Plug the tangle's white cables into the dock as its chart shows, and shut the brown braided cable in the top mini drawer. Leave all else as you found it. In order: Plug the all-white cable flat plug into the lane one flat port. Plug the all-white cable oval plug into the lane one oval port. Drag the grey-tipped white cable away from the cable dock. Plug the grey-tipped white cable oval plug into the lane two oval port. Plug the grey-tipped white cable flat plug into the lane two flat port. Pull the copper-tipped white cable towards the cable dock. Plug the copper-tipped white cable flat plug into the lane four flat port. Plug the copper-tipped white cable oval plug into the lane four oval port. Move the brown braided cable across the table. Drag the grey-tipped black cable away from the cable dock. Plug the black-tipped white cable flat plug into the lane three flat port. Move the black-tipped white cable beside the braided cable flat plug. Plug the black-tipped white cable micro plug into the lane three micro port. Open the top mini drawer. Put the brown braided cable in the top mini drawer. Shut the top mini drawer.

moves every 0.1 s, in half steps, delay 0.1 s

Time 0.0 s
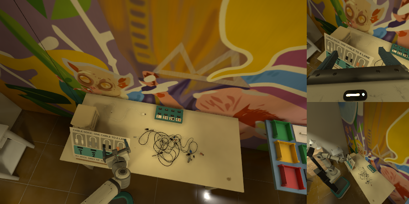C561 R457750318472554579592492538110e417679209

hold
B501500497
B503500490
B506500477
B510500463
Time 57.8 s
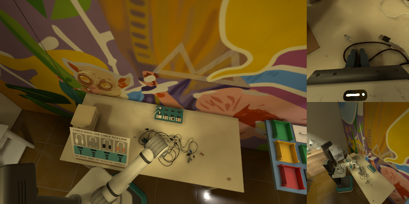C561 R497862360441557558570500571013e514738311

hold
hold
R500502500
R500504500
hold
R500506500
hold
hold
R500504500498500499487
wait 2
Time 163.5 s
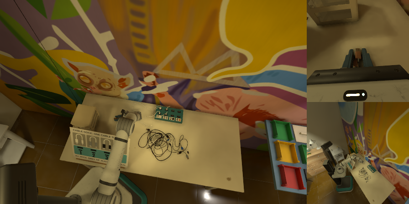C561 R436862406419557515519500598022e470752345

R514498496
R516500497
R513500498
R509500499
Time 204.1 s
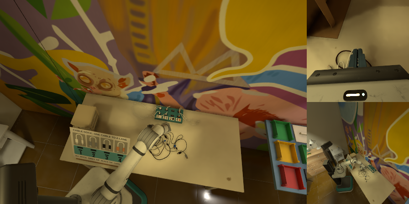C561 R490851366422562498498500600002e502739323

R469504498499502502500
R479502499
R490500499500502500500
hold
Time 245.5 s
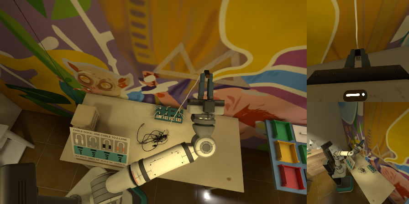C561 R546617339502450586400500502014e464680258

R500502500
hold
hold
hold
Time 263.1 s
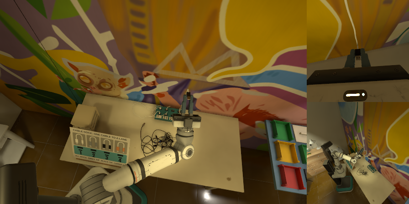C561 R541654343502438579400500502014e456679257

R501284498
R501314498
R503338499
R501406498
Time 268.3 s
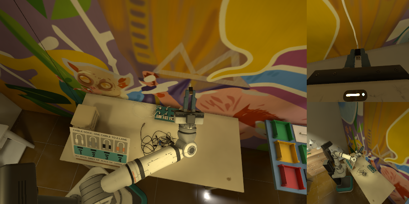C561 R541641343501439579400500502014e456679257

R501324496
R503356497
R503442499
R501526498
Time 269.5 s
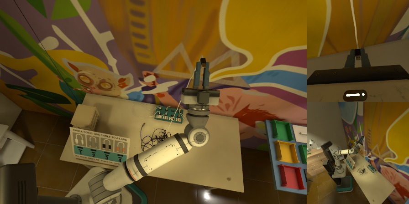C561 R541606343502439579400500502014e462680260

hold
hold
hold
hold
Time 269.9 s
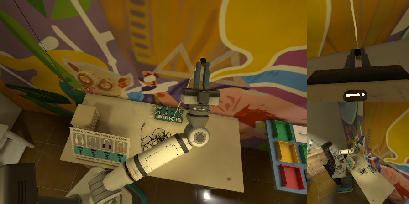C561 R541606343502439579400500502014e462680260

hold
hold
hold
hold
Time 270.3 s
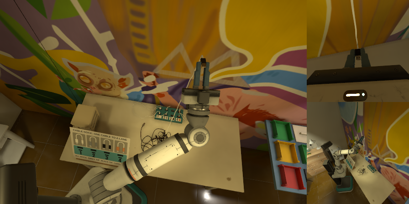C561 R541606343502439579400500502014e462680260

hold
R500562500503472537500
R500628500503444573500
R498660499503432585500
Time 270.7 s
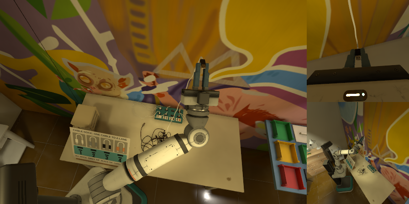C561 R541611343502438579401489494014e460680259

R497664501502430587500
R499654502502430587500
R497630501502430587500
R500594500502432587500
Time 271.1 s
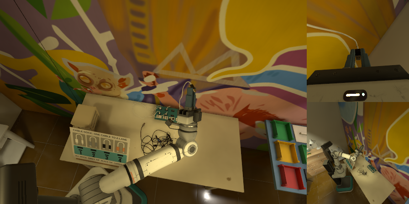C561 R540645343502438579442435451014e455679256

R502560501503438579500
R499528502503462547500
R499490502501486517500
R502390501
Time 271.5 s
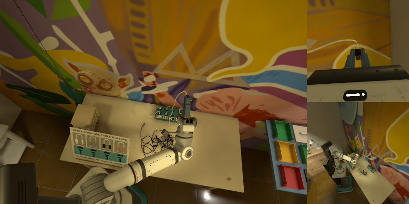C561 R541660343502438579505422438014e456679257

R501294498
R497278497
R499308497
R503330499
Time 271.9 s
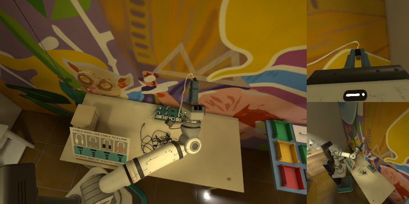C561 R540626343501439579507421439014e457679257

R501380498503498505500
R499448497504490514500
R499536497504480527500
R500614500502470539500
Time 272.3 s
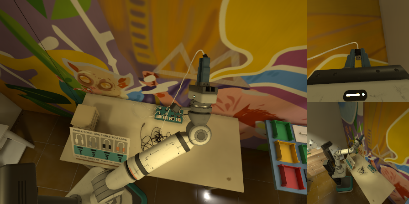C561 R540601343502439579513422439014e465681261

R498654499502466545500
R499676502501464547500
R501712503499462546500
R499704502500468538500
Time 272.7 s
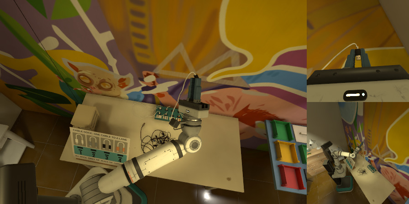C561 R540632343503438578551433445014e455679256

R500622500499482521500
R499500502
R499362502
R500284500
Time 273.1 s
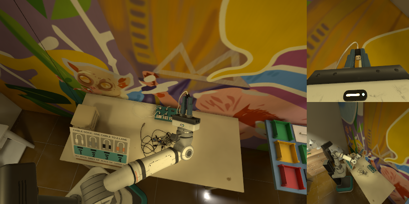C561 R541657343502438579570445455014e456679257

R499288497
R503316499
R503344499
R501420498
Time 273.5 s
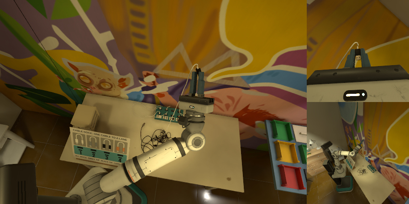C561 R540614343501440580570443456014e460680259

R499496497
R501520498
hold
hold
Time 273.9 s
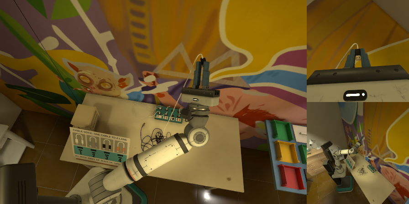C561 R540606343502439579570444455014e462680260

hold
hold
hold
R500500500502500501500
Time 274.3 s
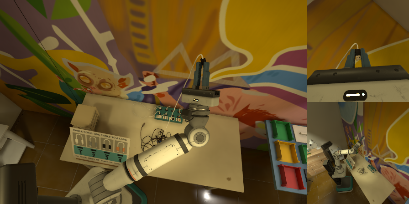C561 R541606343502439579570444455014e462680260

hold
hold
hold
hold
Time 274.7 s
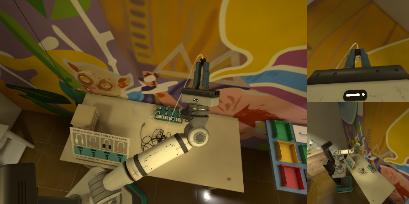C561 R541606343502438579570445455014e462680260

hold
hold
hold
hold
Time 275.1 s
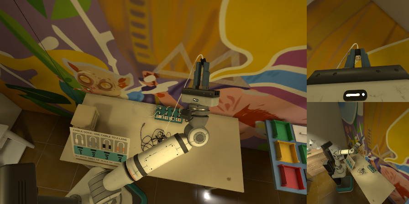C561 R541606343502438579570445455014e462680260

hold
R500508500499502496500
R500522500497508489500
R502544501496514480500
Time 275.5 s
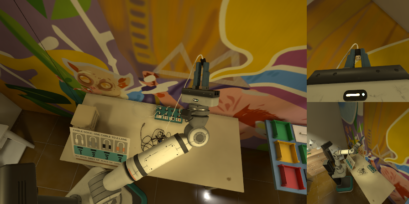C561 R541607343502438579569443454014e462680260

R500562500495520471500
R504580501494524462500
R504592501492528455500
R506598502491532453500
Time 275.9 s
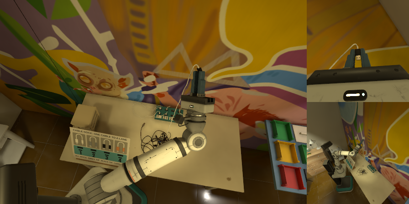C561 R541620343501440580548430448014e459679258

R504600501491532453500
R503602503491532453500
R503600503491532453500
R496596505491530453500
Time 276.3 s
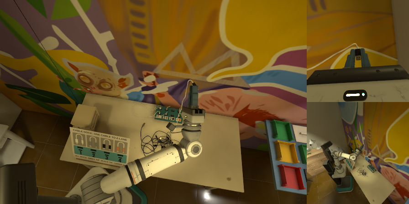C561 R542642343501445584507417445014e456679257

R487588508491530453500
R462576519491528451500
R435562529491524451500
R407544539489522450500
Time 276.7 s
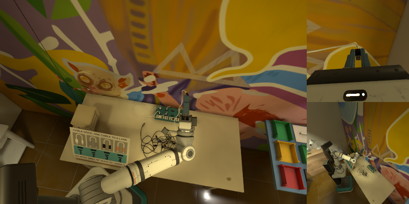C561 R539661345501449586465419453014e454679256

R388532545489520450500
R376528549489520450500
R375528551490518448500
R378528550492518449500
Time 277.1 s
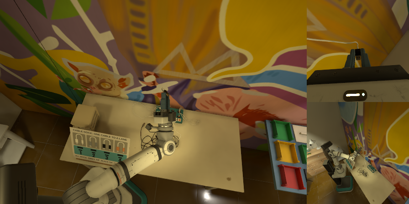C561 R516669355498455589431436466014e442678249

R380526550491518451500
R382524549491518453500
R388524545490516454500
R396524541491514459500
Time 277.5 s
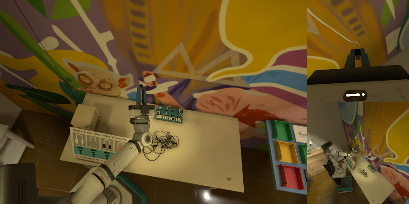C561 R489675365495461592408465481014e435679239

R404522540492512461500
R412520536492506468500
R422522533489496475500
R432524526484486484500
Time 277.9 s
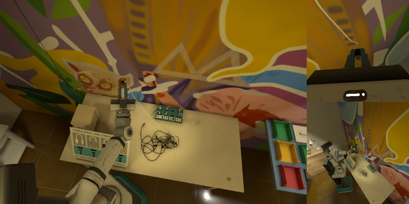C561 R468680374494468595401491491014e437680233

R440526522479476493500
R444526517475470500500
R446530516470466503500
R447532514466468501500
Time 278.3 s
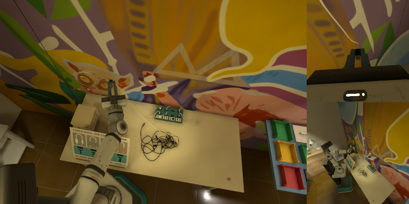C561 R454686378477483596403496476014e439680234

R454532512465474499500
R471520505477484499500
hold
R500500500
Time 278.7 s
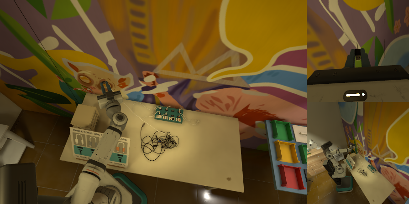C561 R444692381460504591409489460014e441679238

hold
hold
R479514506482492498500
R457528509464486494500
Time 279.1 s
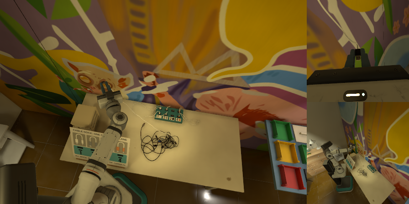C561 R444692381459505591409488460014e441679239

R451534513458486492500
R454534510459490490500
R457534509460496489500
R457534509460500487500
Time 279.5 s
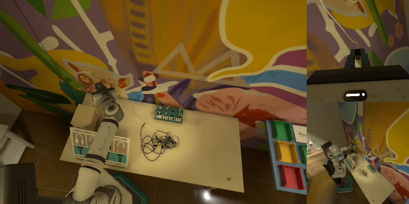C561 R435699383452532582412481456014e443678243

R458534511463506484500
R460532512466510480500
R463530511473514478500
R463530511478518478500
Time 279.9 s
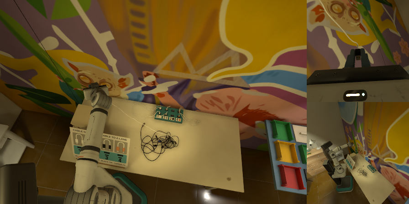C561 R425706385461559571408481465014e445678250

R464528513482522477500
R466528514489524477500
R466526514495526477500
R464522513501526477500
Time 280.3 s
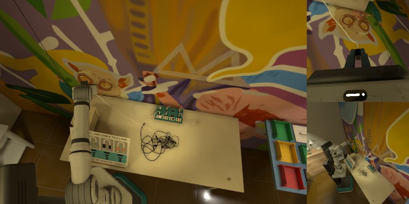C561 R417713388483573567402494482014e444678257

R463518517510526478500
R462516519516524478500
R463512517522522480500
R460510518527520482500
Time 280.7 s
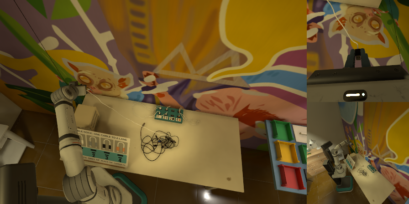C561 R409717391509569571401511501014e440679263

R460508520533516484500
R458508520539512485500
R456506519541506491500
R454504518542500493500
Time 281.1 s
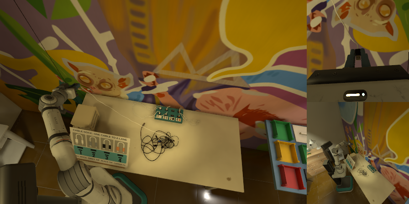C561 R400719395526549583404521518014e434680268

R451506520542494495500
R449506519542488499500
R448506516541482503500
R446506516540476507500
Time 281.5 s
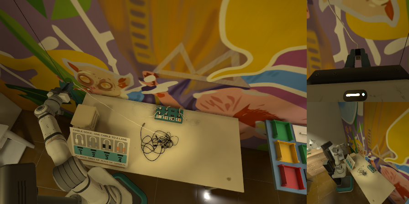C561 R389721399524520595404518521014e429682272

R444506517537470510500
R444508515532466513500
R449508513525466513500
R457506509519470513500
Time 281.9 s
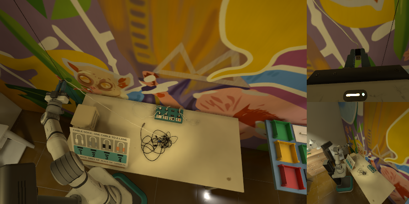C561 R377722403503494600400507504014e425683277

R468504506513476511500
R480502504508484507500
R491502501
R497500501502498501500
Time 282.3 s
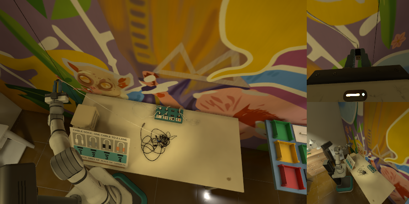C561 R370724404486483598401500486014e424685281

hold
R500498500
hold
hold
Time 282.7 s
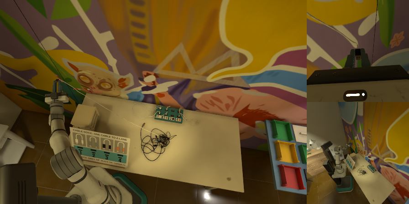C561 R370724404485482597401500485014e423685282

hold
R500498500
hold
hold
